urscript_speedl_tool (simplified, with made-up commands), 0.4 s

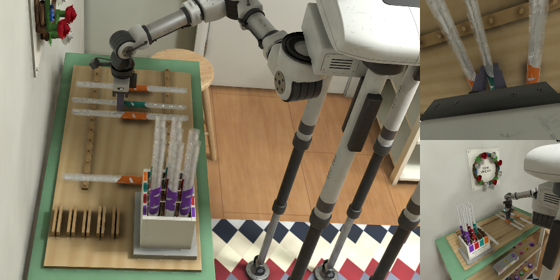R -106 1331 1521, 0 100 0, -4 0 100, 16. Base. Camera 1366, 9 69 72, 99 -13 0

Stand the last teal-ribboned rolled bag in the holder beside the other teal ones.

speedl(in_tool([-0.027, -0.058, -0.131, 0.20, 0.17, -0.18]), a=5)
rq_move(226)
set_base([0.000, 0.000, 0.000])
